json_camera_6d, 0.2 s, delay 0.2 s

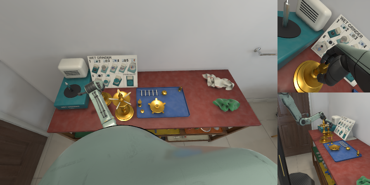R -318 3 977, 1 55 83, -17 -82 55, 37, tips 20 28 148, 31 84 149, 8 84 150, -13 48 79. Base. Head -23 57. Camera 939, 0 -55 -84
{"arm": {"position": [-0.318, 0.003, 0.977], "rotation": [-0.985, 0.146, -0.087, -0.170, -0.821, 0.546], "gripper": 0.037, "thumb": [0.020, 0.028, 0.148], "index": [0.031, 0.084, 0.149], "middle": [0.008, 0.084, 0.150], "ring": [-0.013, 0.048, 0.079]}, "base": [0.000, 0.000, 0.000], "head": [-0.410, 0.991]}

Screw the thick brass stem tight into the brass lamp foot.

{"arm": {"position": [-0.319, 0.003, 0.977], "rotation": [-0.834, 0.457, -0.309, -0.552, -0.697, 0.458], "gripper": 0.038, "thumb": [0.019, 0.028, 0.148], "index": [0.031, 0.084, 0.149], "middle": [0.008, 0.084, 0.150], "ring": [-0.013, 0.048, 0.080]}, "base": [0.000, 0.000, 0.000], "head": [-0.410, 0.991]}
